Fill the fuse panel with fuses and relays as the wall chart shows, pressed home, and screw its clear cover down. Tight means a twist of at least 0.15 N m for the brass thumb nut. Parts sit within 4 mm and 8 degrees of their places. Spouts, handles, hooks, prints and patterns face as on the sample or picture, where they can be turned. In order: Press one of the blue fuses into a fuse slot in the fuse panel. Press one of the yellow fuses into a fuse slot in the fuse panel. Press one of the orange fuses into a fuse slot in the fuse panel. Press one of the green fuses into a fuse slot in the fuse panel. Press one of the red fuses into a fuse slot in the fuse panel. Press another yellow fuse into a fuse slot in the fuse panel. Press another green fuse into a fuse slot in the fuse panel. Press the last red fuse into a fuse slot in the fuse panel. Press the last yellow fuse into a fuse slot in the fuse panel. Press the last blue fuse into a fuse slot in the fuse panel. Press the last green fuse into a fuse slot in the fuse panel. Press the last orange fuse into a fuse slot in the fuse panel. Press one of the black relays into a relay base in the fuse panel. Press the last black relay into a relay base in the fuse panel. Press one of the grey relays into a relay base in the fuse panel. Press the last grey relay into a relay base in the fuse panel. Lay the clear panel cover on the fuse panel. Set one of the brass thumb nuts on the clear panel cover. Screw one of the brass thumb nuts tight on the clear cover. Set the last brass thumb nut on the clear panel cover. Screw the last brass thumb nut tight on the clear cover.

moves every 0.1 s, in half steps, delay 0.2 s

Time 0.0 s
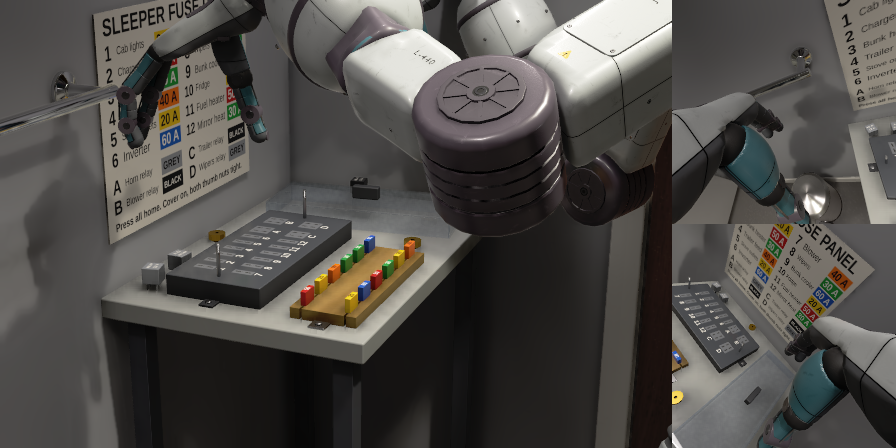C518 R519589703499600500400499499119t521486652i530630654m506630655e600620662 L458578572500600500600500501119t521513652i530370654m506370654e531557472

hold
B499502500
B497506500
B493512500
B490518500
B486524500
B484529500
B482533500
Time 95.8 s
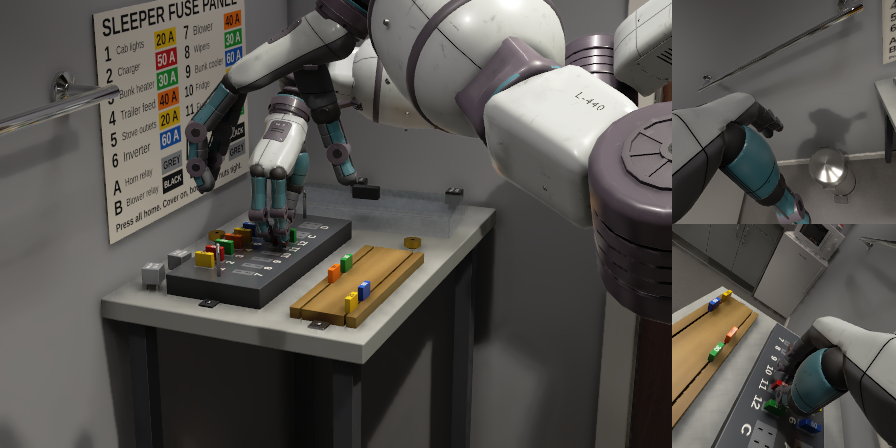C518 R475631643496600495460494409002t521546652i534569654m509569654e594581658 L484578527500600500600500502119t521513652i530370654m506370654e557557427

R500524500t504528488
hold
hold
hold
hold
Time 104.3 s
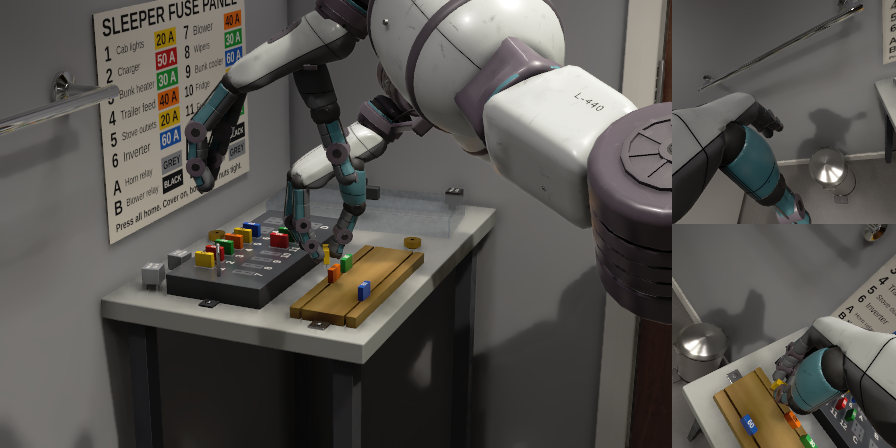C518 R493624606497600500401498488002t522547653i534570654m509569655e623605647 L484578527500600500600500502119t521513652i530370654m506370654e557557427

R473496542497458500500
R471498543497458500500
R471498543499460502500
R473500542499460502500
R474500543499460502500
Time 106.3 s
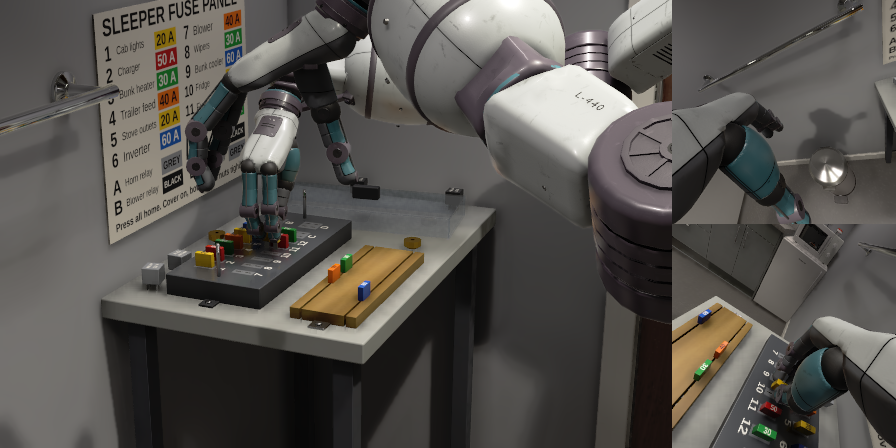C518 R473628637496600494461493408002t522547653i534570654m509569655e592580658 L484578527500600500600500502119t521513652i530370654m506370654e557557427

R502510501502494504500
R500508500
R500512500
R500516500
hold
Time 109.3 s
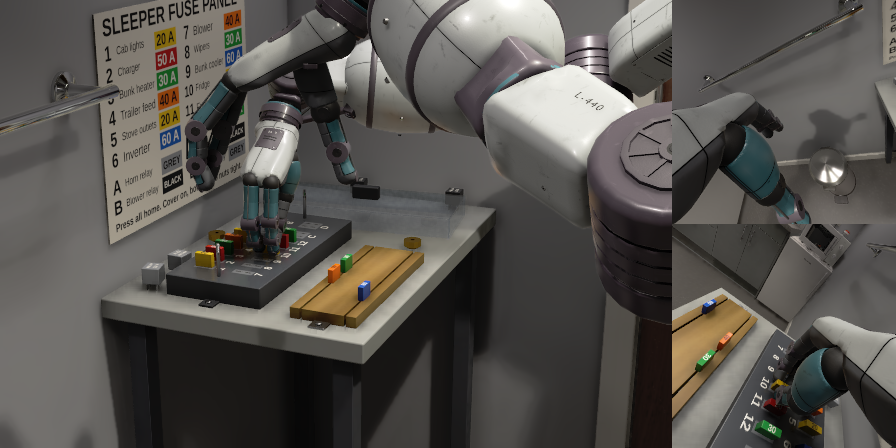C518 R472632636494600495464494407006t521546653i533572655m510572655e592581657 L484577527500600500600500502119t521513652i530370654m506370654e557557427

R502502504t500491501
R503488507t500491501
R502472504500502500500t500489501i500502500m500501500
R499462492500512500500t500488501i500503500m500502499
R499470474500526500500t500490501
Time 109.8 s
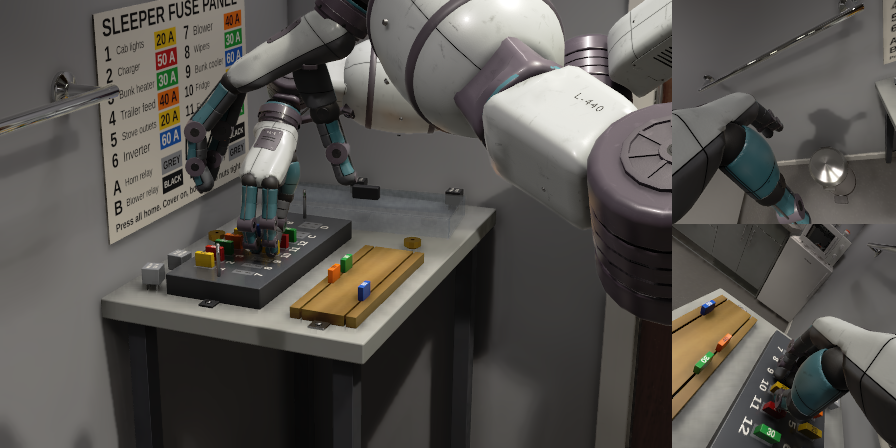C518 R472632636494600496464494407015t521541652i534576655m509577655e592581657 L483578527500600500600500502119t521513652i530370654m506370654e557557427

R501480461500534500500t500498501i500501500m500501500
R503486455501538498500t500505500
R508488454501540498500t500506500
R514492456500540500500
R520494458500538500500t500502500
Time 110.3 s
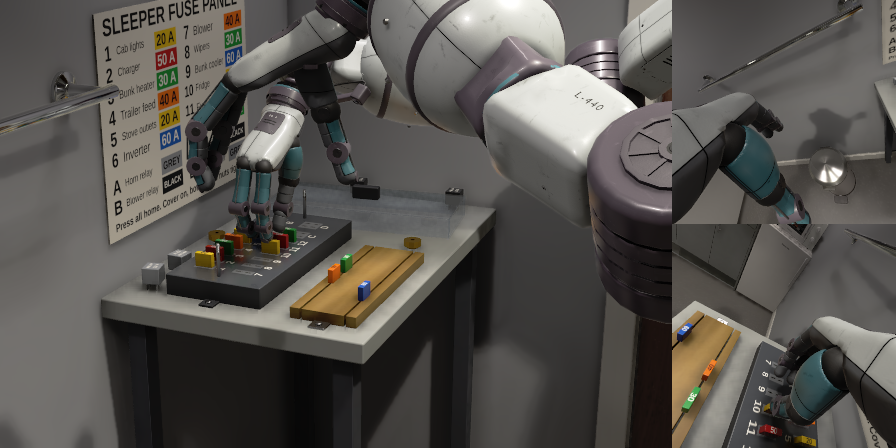C518 R472624628494600498442495419025t521534653i534579655m509579654e599585659 L484577527500600500600500502119t521513652i530370654m506370654e557557427

R525496459500538500500
R527496458498540499500
R531500460498540499500
R533500464500540497500
R535500468501538498500
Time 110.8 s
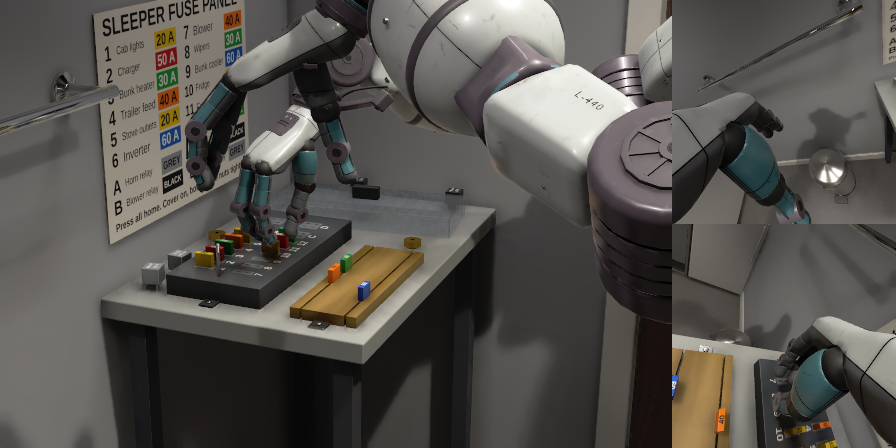C518 R477622619494600500420495441022t521536653i534579655m509579654e608590659 L484577527500600500600500502119t521513652i530370654m506370654e557557427

R537502470501538498500
R541504470500538497500
R541506473500540497500
R541506477501540498500e534540463
R541510480501540498500
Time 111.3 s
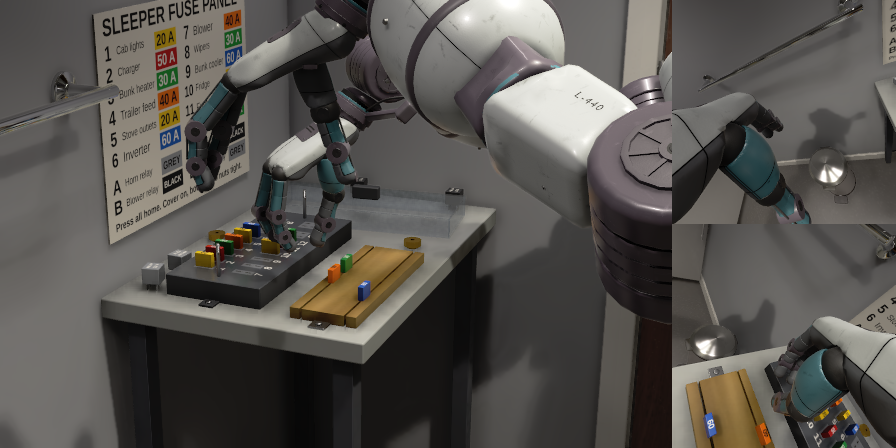C518 R486622611496600501404497471022t521536653i534579655m509579654e617597655 L484578527500600500600500502119t521513652i530370654m506370654e557557427

R543510484500538497500
R545512488500538497500
R546514494500540497500
R547516499501540498500
R544516504501538498500
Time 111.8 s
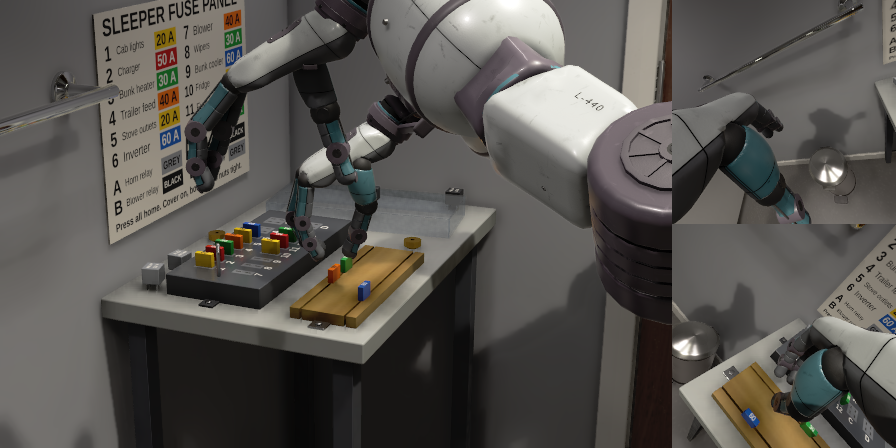C518 R497624606498600500400498506022t521536653i534579655m509579654e626607646 L484578527500600500600500502119t521513652i530370654m506370654e557557427

R538516505500534497500
R531516508500528497500
R518510506501518498500
hold
hold
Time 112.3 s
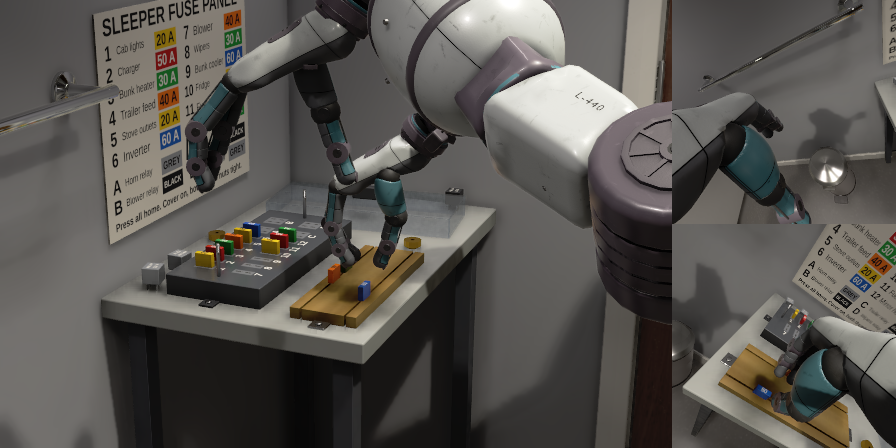C518 R507628607498600499407499537022t521536653i534579655m509579654e635613638 L484578527500600500600500502119t521513652i530370654m506370654e557557427

R498502499
hold
hold
R494510488
R490518476
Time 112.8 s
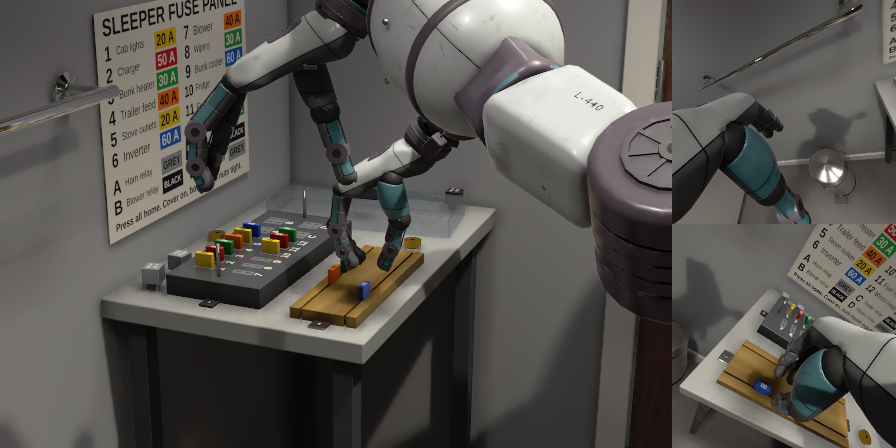C518 R508629608499600500408499540022t521536653i534579655m509579654e635614637 L484578527500600500600500502119t521513652i530370654m506370654e557557427

R490526473
R492526480t500502500i500498500m500498500
R495526489i500499500m500499500
R498524496t501511497i499495498m500495498
R500516500t500501500i500499500m500499500
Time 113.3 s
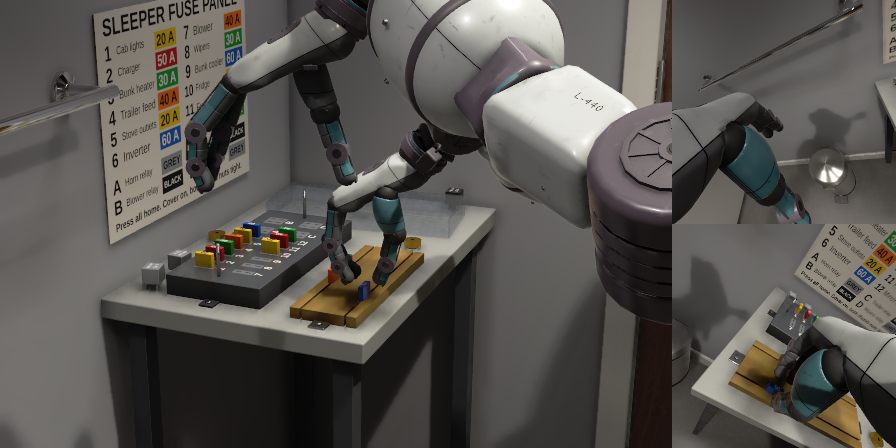C518 R506633603499600500408499540021t521537653i534579655m509579654e634615633 L483578527500600500600500502119t521513652i530370654m506370654e557557427

Rt500507498i499497499m500497499
Rt501512497i499494499m500495498
Rt500499501i500500501m500499501
Rt499493502i501504501m500503501
Rt500503499i500499499m500498499
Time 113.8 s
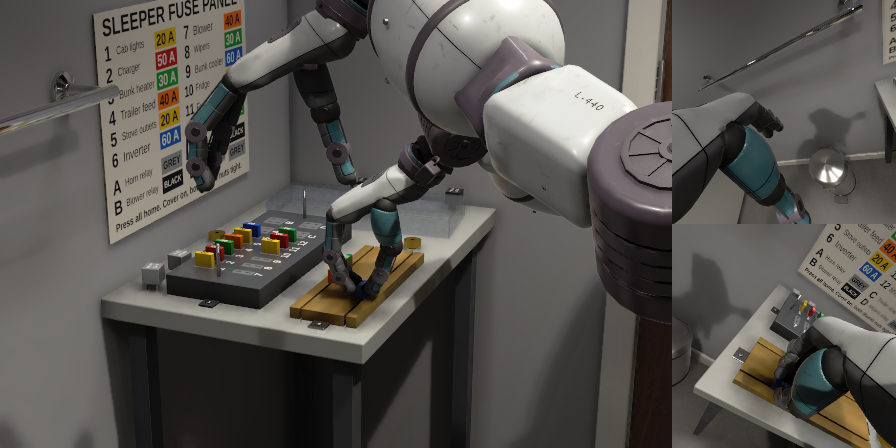C518 R506636603499600500408499540005t522548651i533573653m509573653e635616632 L484578527500600500600500502119t521513652i530370654m506370654e557557427

Rt502517494i499491497m499491496
Rt503524492i498488497m499488496
Rt500497501i500503501m500502501
Rt500506498i500499499m500498499
Rt502515494i499494498m500494497
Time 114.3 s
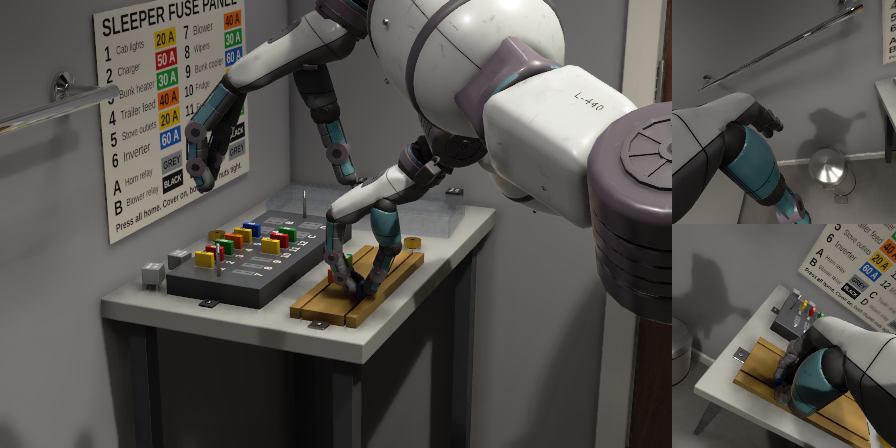C518 R506636603499600500408499539003t522548651i533572653m509572653e635616632 L484578527500600500600500502119t521513652i530370654m506370654e557557427

Rt502519493i499491497m499491496
Rm499491496
R500500500t502518493m499490496
Ri499491497
hold
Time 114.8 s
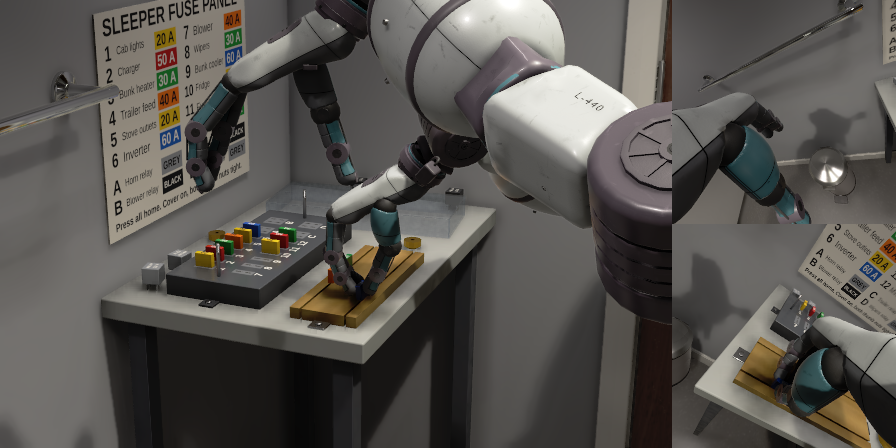C518 R506636603499600500408499539003t522549651i533573653m508572653e635616632 L484578527500600500600500502119t521513652i530370654m506370654e557557427

Rt502519493
hold
hold
hold
hold
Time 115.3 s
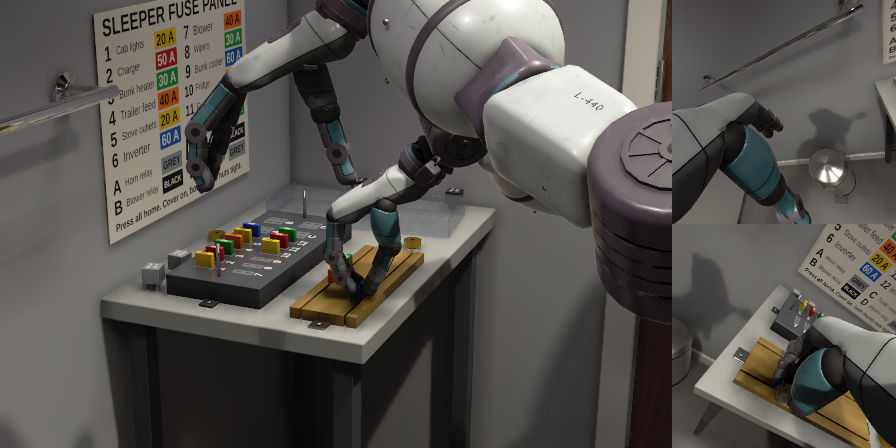C518 R506636603499600500408499539003t522549651i533572653m508572653e635616632 L484578527500600500600500502119t521513652i530370654m506370654e557557427

R499484502
R496468502500496500500
R490460507500484500500
R483466513500470500500
R478470521500462503500
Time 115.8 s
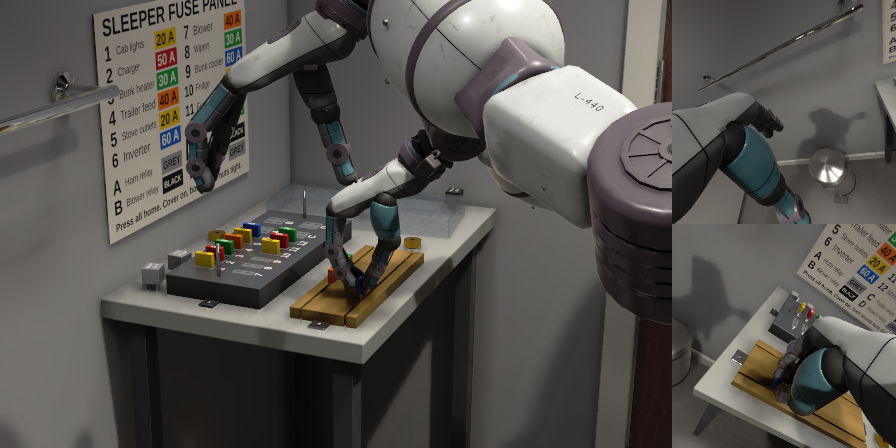C518 R506633603499600500408499539003t522549651i533573653m508572653e634615633 L484578527500600500600500502119t521513652i530370654m506370654e557557427

R473474525499460504500
R470480525499458504500
R467484526499458502500
R467486526499460502500
R467488528498460503500
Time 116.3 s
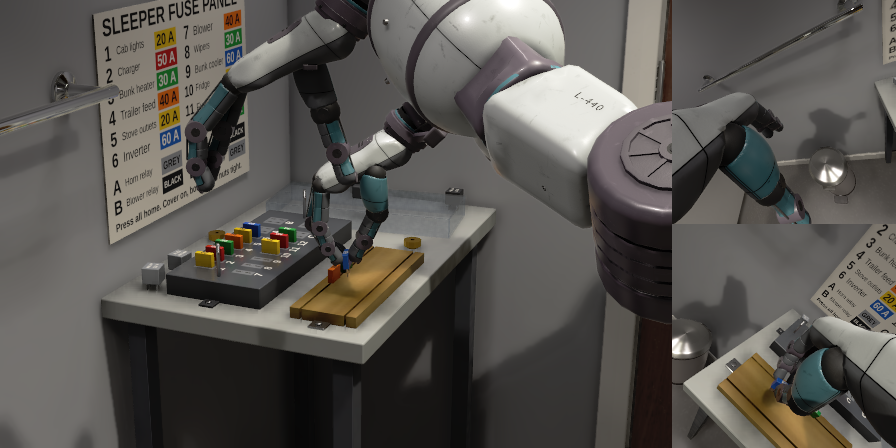C518 R500626607497600501400497509003t522549651i533573653m508572653e630608646 L484578527500600500600500502119t521513652i530370654m506370654e557557427

R467490528498460503500
R466492530498460503500
R465494529498460503500
R465494529497460505500
R465496529498460503500
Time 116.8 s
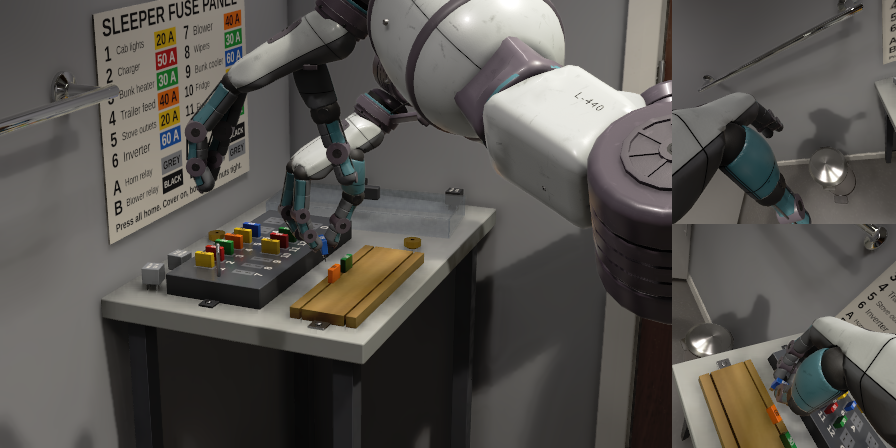C518 R492623614495600499404495474003t522549651i533573653m508572653e624597659 L484578527500600500600500502119t521513652i530370654m506370654e557557427

R466498527498460503500
R465498529498460503500
R466498527496460502500
R466500527496460502500
R465500529498460503500
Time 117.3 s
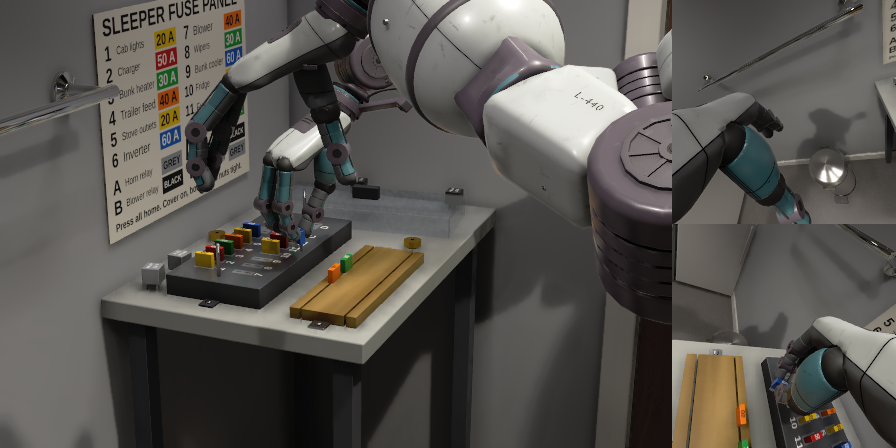C518 R483622620493600496419492442003t522549651i533573653m508572653e615588664 L484578527500600500600500502119t521513652i530370654m506370654e557557427

R466504527499460502500
R466506527499460502500
R467508526497460500500
R471514523497462500500
R478522516500474500500
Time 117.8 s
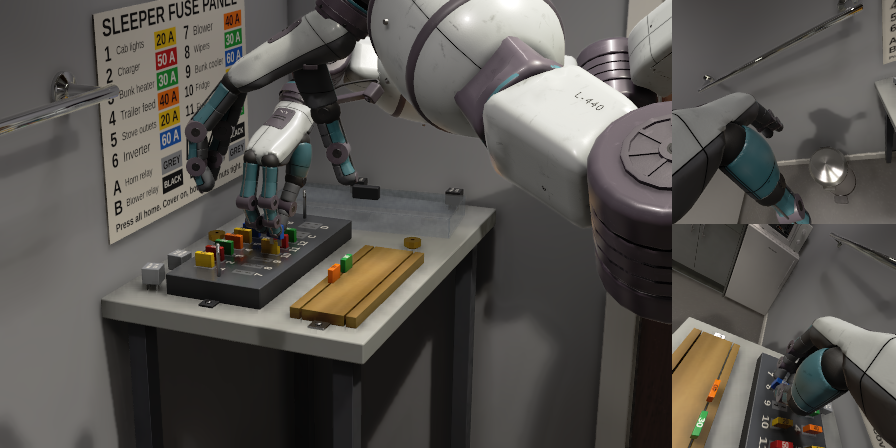C518 R474622627493599492444489418003t522549651i533573653m508572653e600583662 L484578527500600500600500502119t521513652i530370654m506370654e557557427

R489528509
R498520503
R502506501500500500500
hold
hold
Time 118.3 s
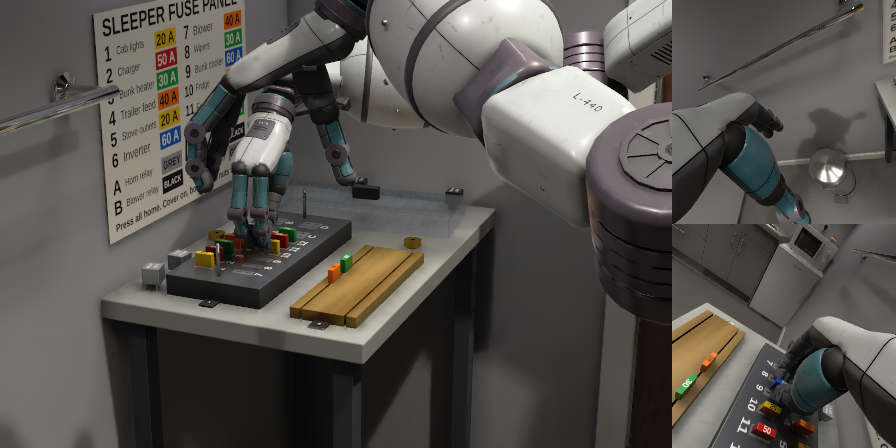C518 R470628631495599490461488409003t522549651i533573653m508572653e590580657 L483578527500600500600500502119t521513652i530370654m506370654e557557427

hold
hold
R500504500499496504500
R502508501498494506500t501518493m500490495
R502512501
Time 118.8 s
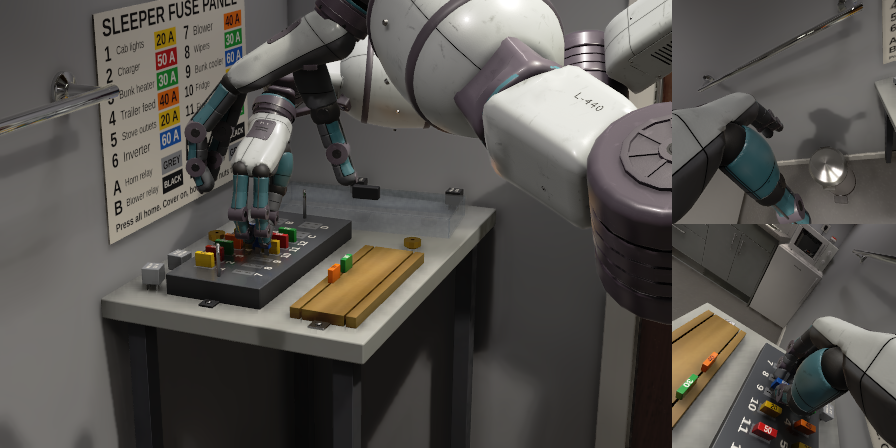C518 R470627631495599489461488409003t522549651i533573653m508572653e590580657 L484578527500600500600500502119t521513652i530370654m506370654e557557427

R500510500499498502500
R498512499
R500514500
R500512500
hold
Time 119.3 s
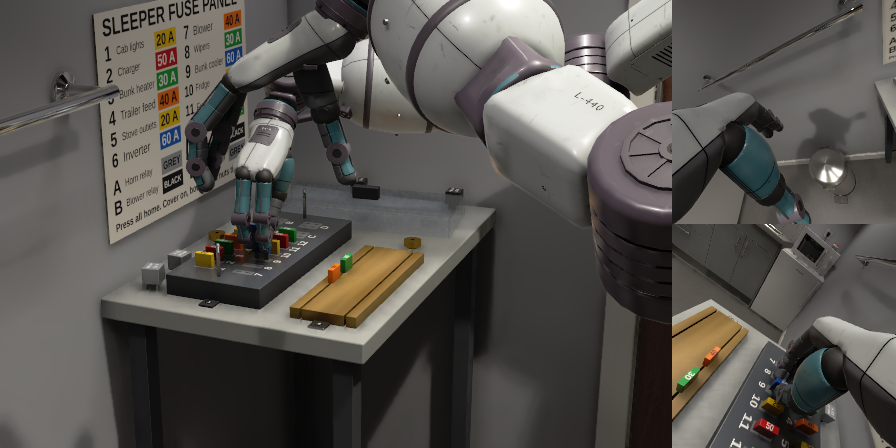C518 R470630631492599488464486408003t522549651i533573653m509572653e590581656 L484578527500600500600500502119t521513652i530370654m506370654e557557427

hold
hold
R500512500t502523491i498488496m499488495
R498520499t502524490i498488495m499487494
R498526499t502525490i498487495
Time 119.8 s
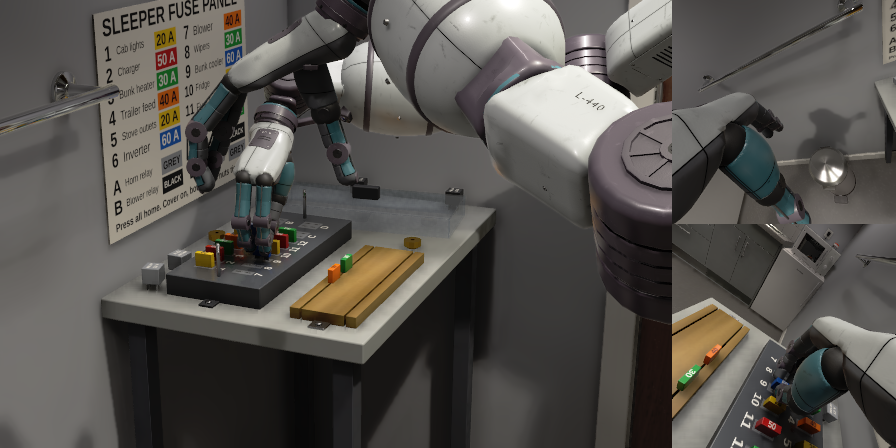C518 R470631631492599488464486408003t522549651i533572653m509572653e590581656 L484578527500600500600500502119t521513652i530370654m506370654e557557427

R498528499m498486494
R500528500
Rt503525489i498488496m498487495
hold
hold
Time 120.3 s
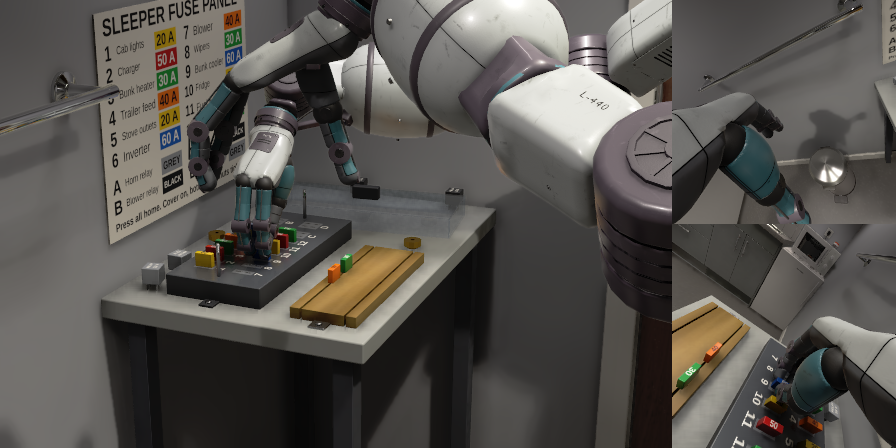C518 R470632631492599489464486408002t522550651i534572653m509572653e590581655 L484578527500600500600500502119t521513652i530370654m506370654e557557427

hold
R498514499t503523490m499487494
R500504500t502517493i498491497m499491496
R500502500t501506498i499497499m500497499
Rt501500500i500501500m500501500
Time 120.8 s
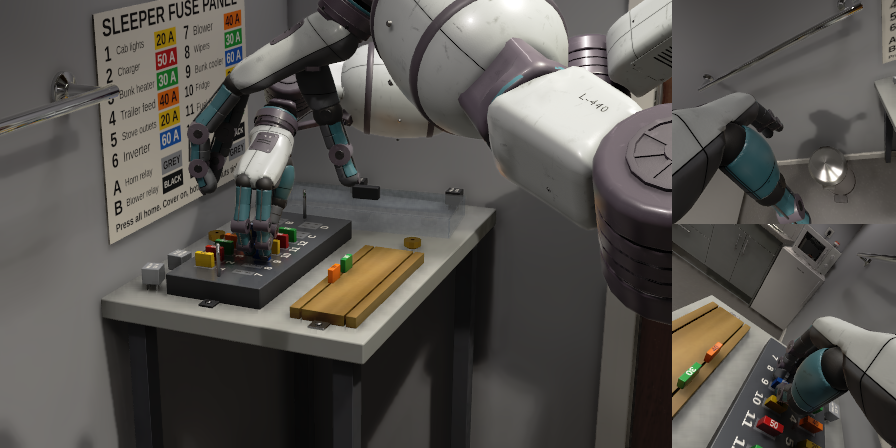C518 R470632631492599489464487408002t522550651i534573654m509572654e590581655 L484578527500600500600500502119t521513652i530370654m506370654e557557427

Rt500499500
R500504500i500501500m500501500
Rt500499500i500501500m500501500
Rt500498500i500502500m500502500
Ri500501500m500501500
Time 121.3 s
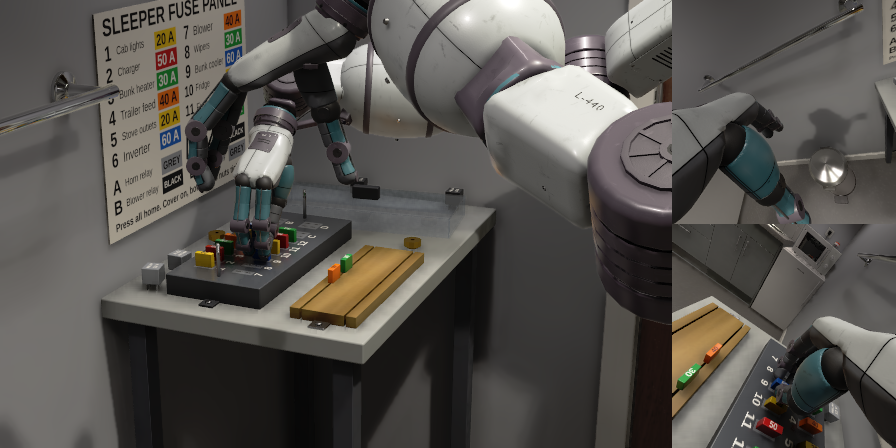C518 R470632631492599489464487408005t522548652i533574654m509574654e590581655 L484577527500600500600500502119t521513652i530370654m506370654e557557427

Ri500499500
hold
R500502503t500498499
R500488503
R502472501500502500500
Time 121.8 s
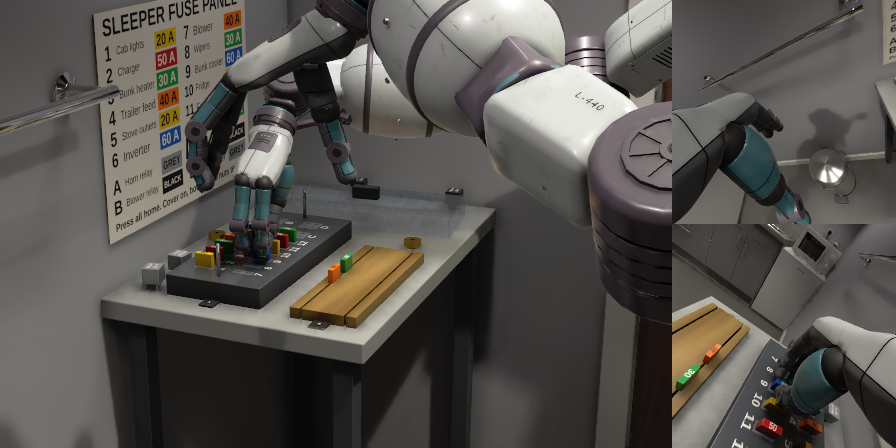C518 R469632630492599489464487408007t522547652i533575654m509575654e590581655 L484577527500600500600500502119t521513652i530370654m506370654e557557427

R498464496502514501500t500493500i500503500m500503500
R497472483503528500500t500492501i500504500
R500484476501538498500t500493502i500504501m500503501
R503486475501540498500
R508490479501540498500
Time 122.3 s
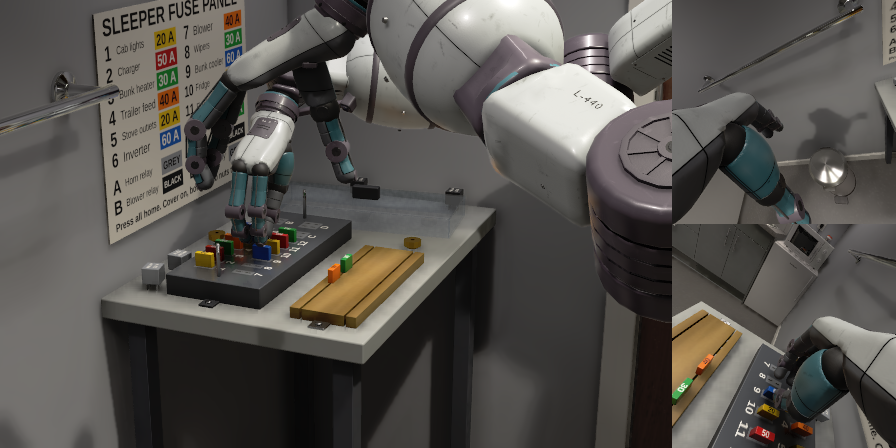C518 R469626629491599491456488411016t522540651i533577654m509577654e593581658 L484577527500600500600500502119t521513652i530370654m506370654e557557427

R513492482501540498500t500500501m500501500
R522494486501542498500
R527496490501542498500
R529498494501540498500
R527498497502540497500
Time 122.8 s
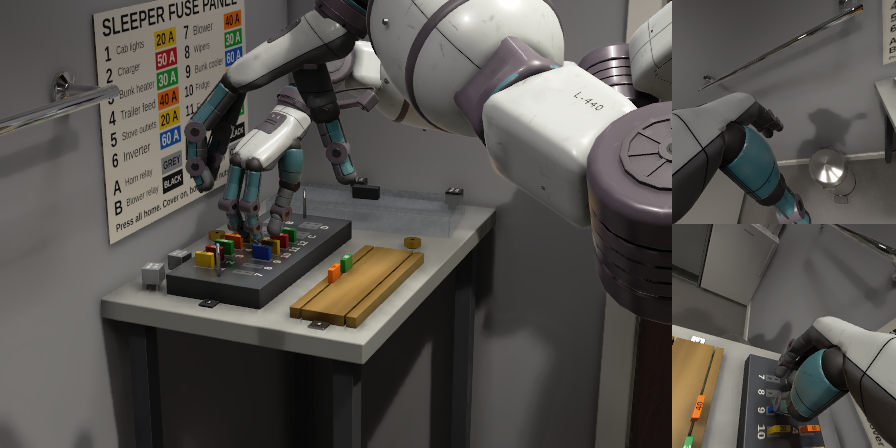C518 R471623624491599495427490432022t522537653i533579655m509579655e604585661 L483578527500600500600500502119t521513652i530370654m506370654e557557427

R527500500502540497500
R527502500501540496500
R529504504500540497500
R528502505500542497500
R528504505501542496500
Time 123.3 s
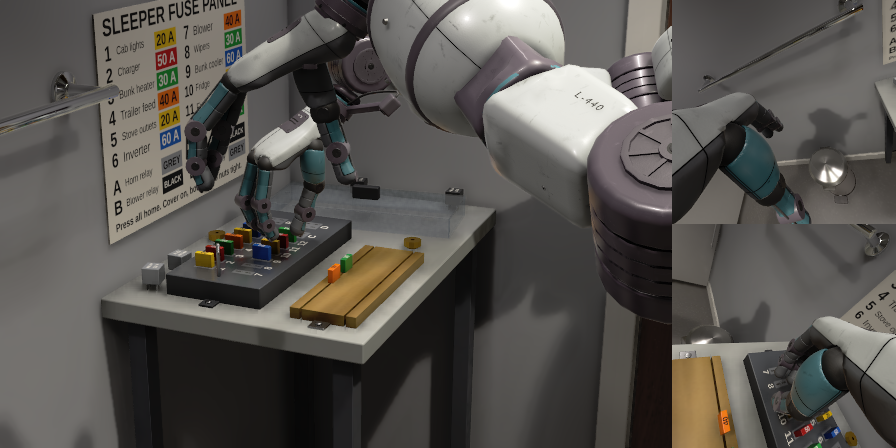C518 R479623624493600499408493462022t522537653i533579655m509579655e615589663 L484578527500600500600500502119t521513652i530370654m506370654e557557427

R527504504501540496500
R525506506501540496500
R526508509501540496500
R526506511501540496500
R526506509500540497500
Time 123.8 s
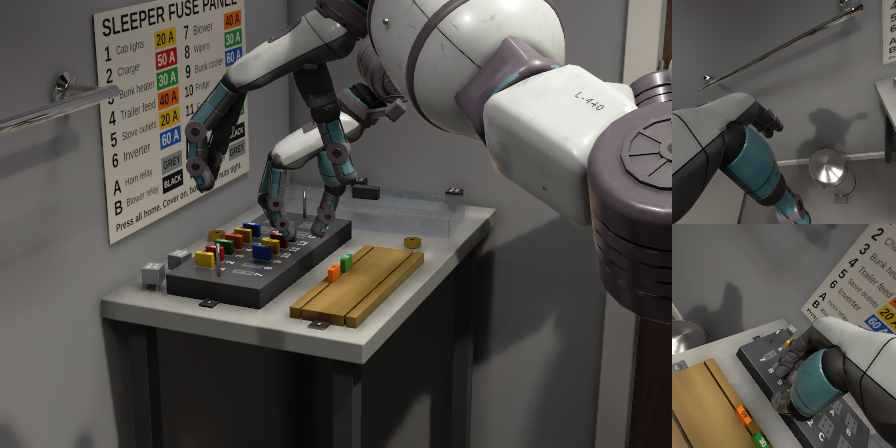C518 R486623625495600500400495497022t522537653i533579655m509579655e622596659 L484578527500600500600500502119t521513652i530370654m506370654e557557427

R526508509501540496500
R528510513501538496500
R538512522501528496500
R551518529500516497500
R550520530501508498500
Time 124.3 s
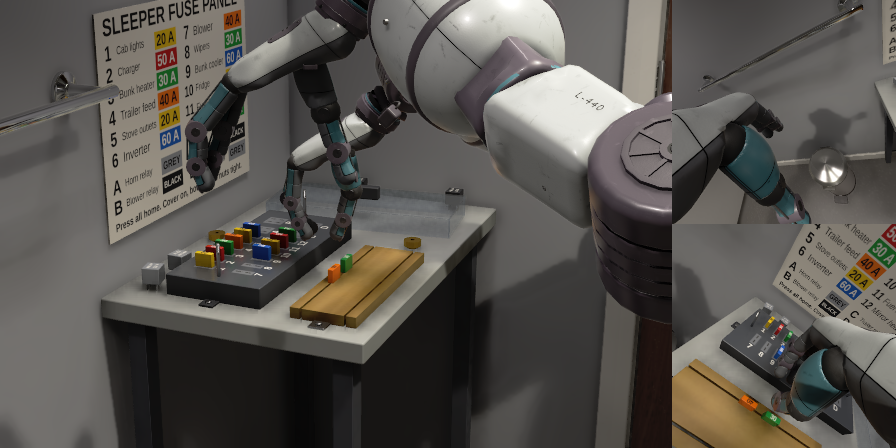C518 R492625628498600500405498532022t522537653i533579655m509579655e626602653 L484578527500600500600500502119t521513652i530370654m506370654e557557427

R537516524
R518510513
R504504505
hold
hold
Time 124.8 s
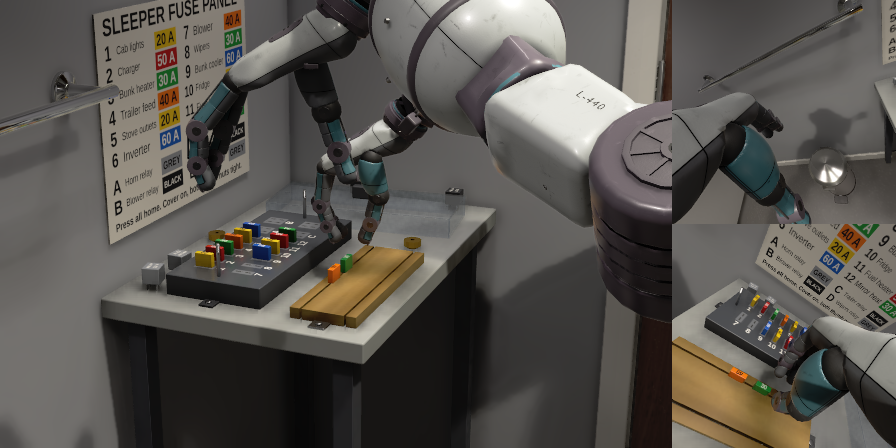C518 R502628635499600500408499540022t522537653i533579655m509579655e636603655 L484577527500600500600500502119t521513652i530370654m506370654e557557427

hold
R497508488
R492518477
R490526473
R490526480t500502500i500498500m500498500
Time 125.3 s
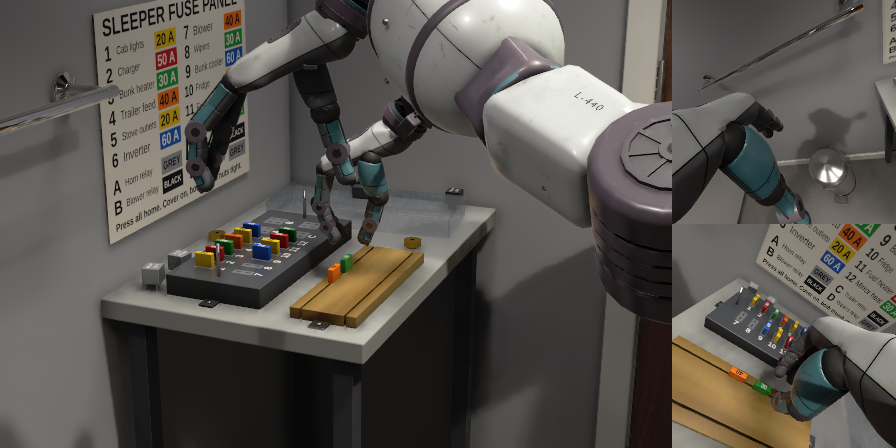C518 R502629634499600500408499539022t522537653i533579655m509579655e635603654 L484578527500600500600500502119t521513652i530370654m506370654e557557427

R494526488t500503499
R498522496t501510497i500495498m500495498
R503514500t500501500i500499500m500499500
Rt500505499i500497499m500497499
R500502500t500509498i499495499m500496499
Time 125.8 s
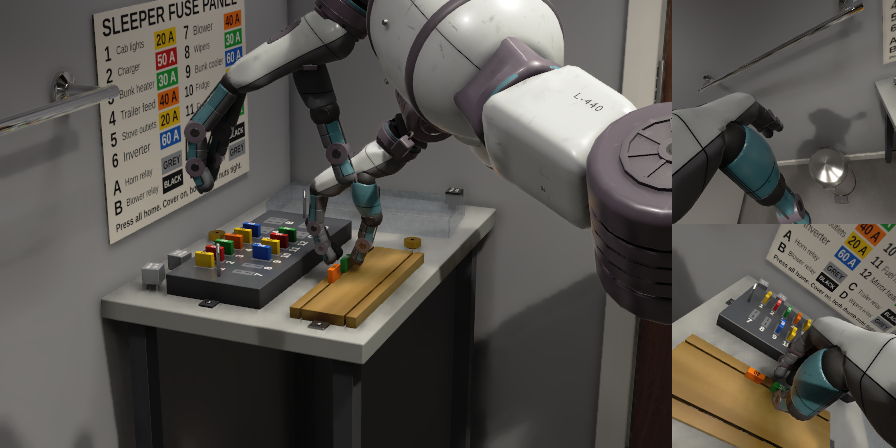C518 R500635630499600500408499539014t522542652i533576654m509577654e634606650 L483578527500600500600500502119t521513652i530370654m506370654e557557427

Rt499497501i500500501m500500501
Rm500498501
Rt500502499i500499499m500498499
Rt502517495i499492497m499492497
Rt500499500i500499500m500499500
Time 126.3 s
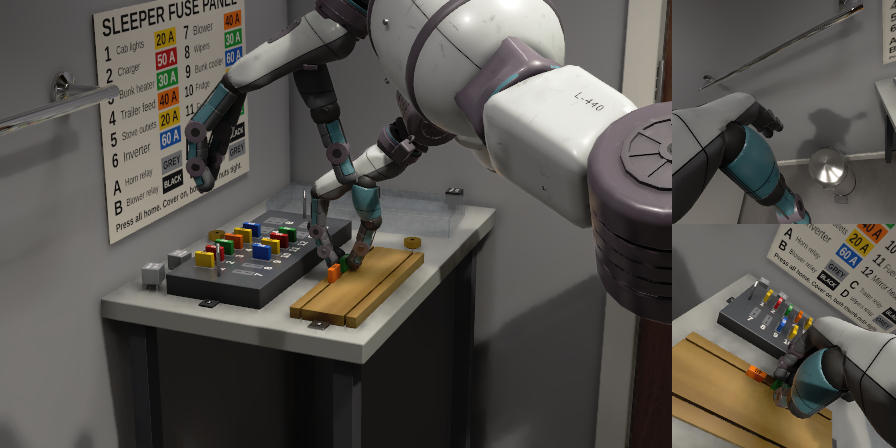C518 R500636630499600500408499539012t521542653i533575655m509574654e634606650 L484578527500600500600500502119t521513652i530370654m506370654e557557427

Rt500497501i500502501m500501501
Rt501507498i499497499m500496498
Rt502519494i499491497m499491496
Rt502521492i499490496m499490495
Ri499490497m499490496
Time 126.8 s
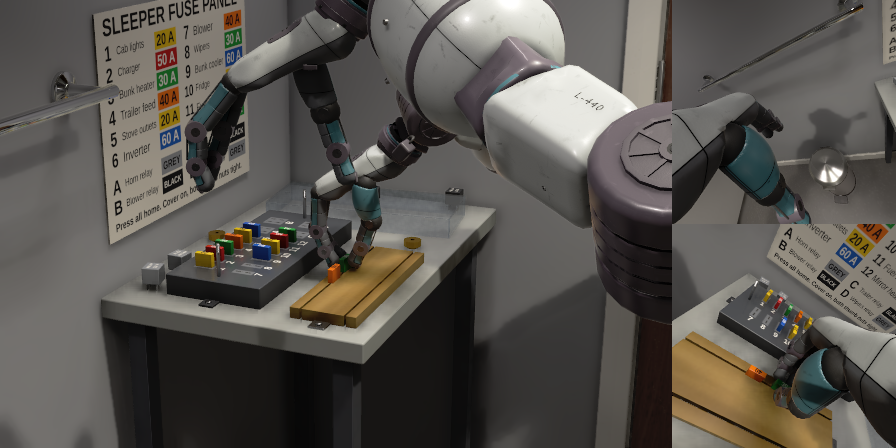C518 R500636630499600500408499539006t522546652i533573654m509571654e634606650 L484578527500600500600500502119t521513652i530370654m506370654e557557427

hold
Rt502519493
Ri498490496
hold
R500490500
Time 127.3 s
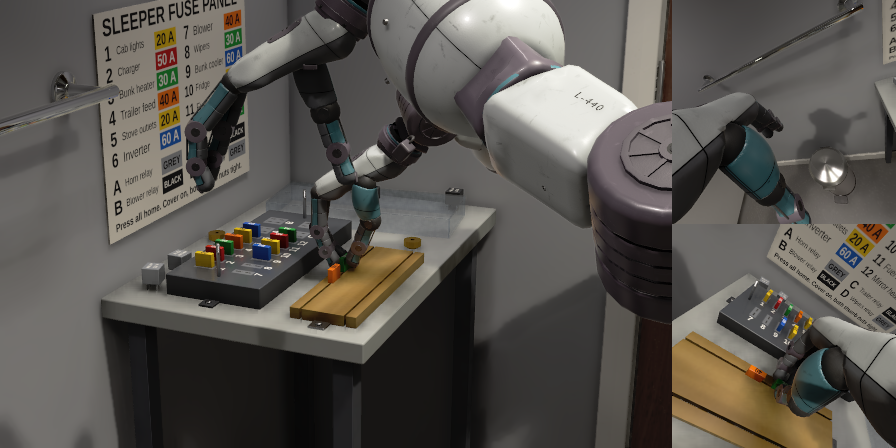C518 R500636630499600500408499539003t522548652i533571654m508570653e634606650 L484578527500600500600500502119t521513652i530370654m506370654e557557427

R498474499
R487452498
R467436494
R456438493500490500500
R463460493500476500500
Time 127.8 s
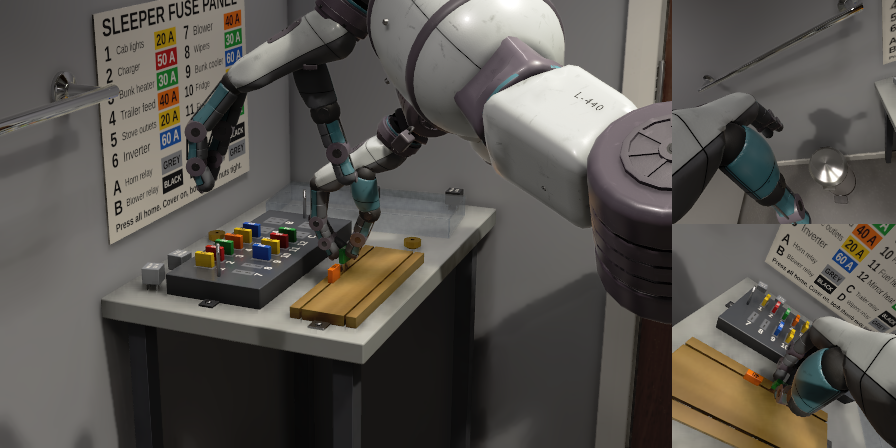C518 R499631629499600500408499539003t522548652i533571654m508570653e633605651 L484578527500600500600500502119t521513652i530370654m506370654e557557427

R473482496499464502500
R478488497500460503500
R477488498500460503500
R475490497498460503500
R475496497498458503500
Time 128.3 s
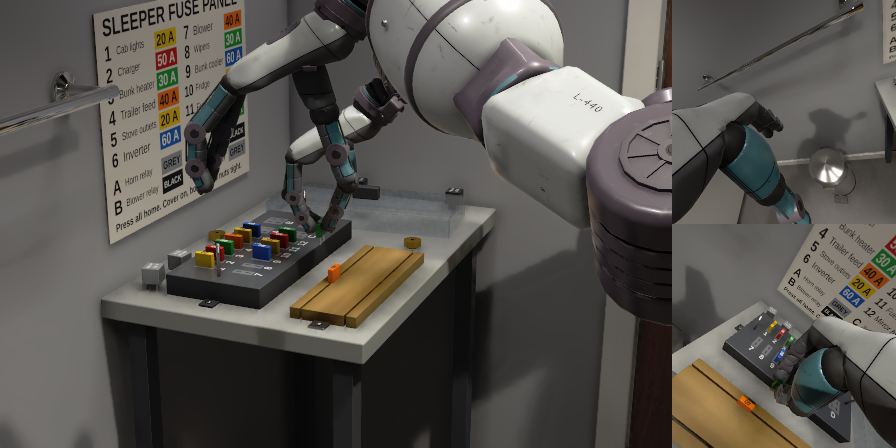C518 R491622628498600501402498519003t522548652i533571654m508570653e624599656 L484578527500600500600500502119t521513652i530370654m506370654e557557427

R473496496498458503500
R475496497499460502500
R476496495499460502500
R475496497498460503500
R473498496498460503500
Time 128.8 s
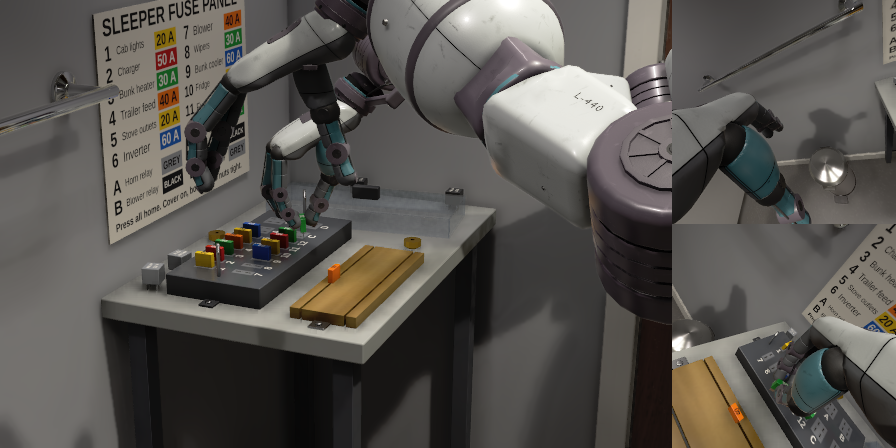C518 R484620627496600500401497484003t522548652i533571654m508570653e619592662 L484578527500600500600500502119t521513652i530370654m506370654e557557427

R473502496498460503500
R473502496499458502500
R473504496497458500500
R472502497497460500500
R475506497496460502500
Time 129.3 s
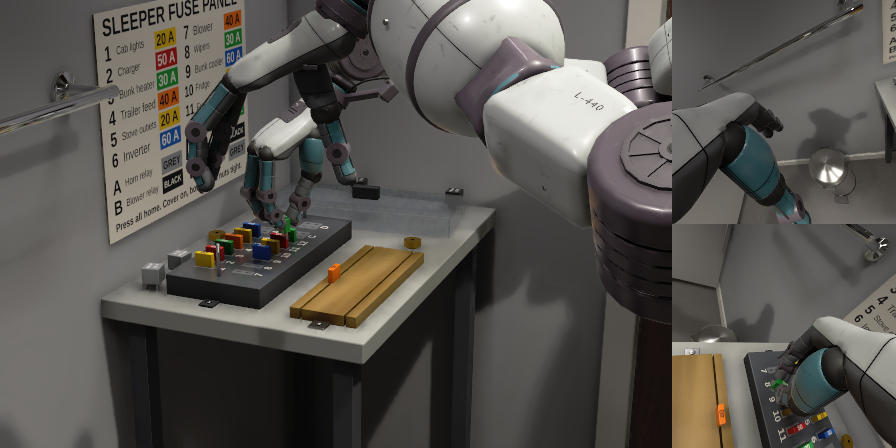C518 R478619626495600498413495451003t522548652i533571654m508570653e611586665 L484578527500600500600500502119t521513652i530370654m506370654e557557427

R475506497498460503500
R476510495499460502500
R475510497499460502500
R477512498497460500500
R481516496498460499500
